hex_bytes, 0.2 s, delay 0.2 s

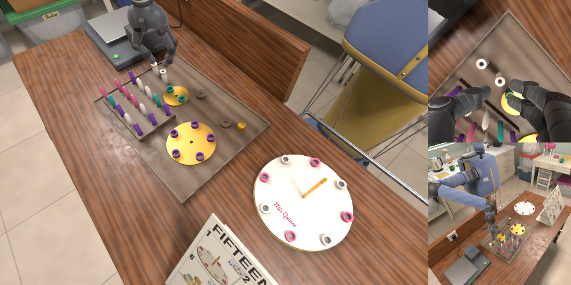R -188 477 604, 1 100 0, 100 -1 -9, 27, tips 0 -25 177, 15 24 178, -15 24 178. Camera 594, 0 86 50, 100 0 0

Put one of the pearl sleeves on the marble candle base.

80D7F18ED800800800D34800800800800800800800800800
